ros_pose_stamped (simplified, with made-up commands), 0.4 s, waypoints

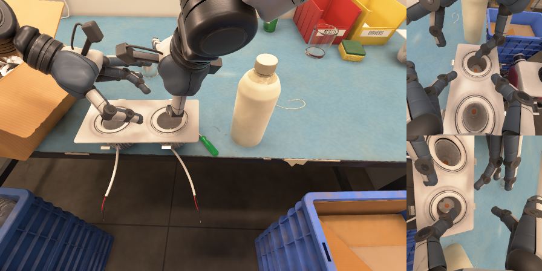R 627 83 891, 44 37 -81, 85 12 52, 66, tips 0 -42 145, 23 98 133, 0 41 147, -23 99 132. L 601 145 879, 3 -77 -64, -100 -3 0, 65, tips 0 42 145, 23 -103 129, 0 -41 147, -23 -103 129. Camera 306 2 1159, 60 2 -80, 3 -100 0
right_pose: {position: {x: 0.6270, y: 0.0833, z: 0.8912}, orientation: {x: 0.593, y: 0.745, z: 0.298, w: 0.060}}
right_gripper: {position: 0.0655}
right_thumb: {thumb_x: 0.0000, thumb_y: -0.0423, thumb_z: 0.1447}
right_index: {index_x: 0.0230, index_y: 0.0984, index_z: 0.1329}
right_middle: {middle_x: 0.0000, middle_y: 0.0409, middle_z: 0.1466}
right_ring: {ring_x: -0.0230, ring_y: 0.0989, ring_z: 0.1325}
left_pose: {position: {x: 0.6008, y: 0.1445, z: 0.8791}, orientation: {x: 0.652, y: -0.630, z: 0.304, w: 0.294}}
left_gripper: {position: 0.0652}
left_thumb: {thumb_x: 0.0000, thumb_y: 0.0423, thumb_z: 0.1451}
left_index: {index_x: 0.0230, index_y: -0.1026, index_z: 0.1290}
left_middle: {middle_x: 0.0000, middle_y: -0.0406, middle_z: 0.1469}
left_ring: {ring_x: -0.0230, ring_y: -0.1026, ring_z: 0.1290}

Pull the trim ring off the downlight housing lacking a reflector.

right_pose: {position: {x: 0.6270, y: 0.0849, z: 0.8816}, orientation: {x: 0.594, y: 0.745, z: 0.298, w: 0.060}}
right_gripper: {position: 0.0362}
right_thumb: {thumb_x: 0.0000, thumb_y: -0.0289, thumb_z: 0.1447}
right_index: {index_x: 0.0230, index_y: 0.1030, index_z: 0.1282}
right_middle: {middle_x: 0.0000, middle_y: 0.0255, middle_z: 0.1462}
right_ring: {ring_x: -0.0230, ring_y: 0.1024, ring_z: 0.1290}
left_pose: {position: {x: 0.5965, y: 0.1478, z: 0.8518}, orientation: {x: 0.652, y: -0.630, z: 0.303, w: 0.294}}
left_gripper: {position: 0.0657}
left_index: {index_x: 0.0230, index_y: -0.1029, index_z: 0.1286}
left_middle: {middle_x: 0.0000, middle_y: -0.0410, middle_z: 0.1470}
left_ring: {ring_x: -0.0230, ring_y: -0.1029, ring_z: 0.1286}
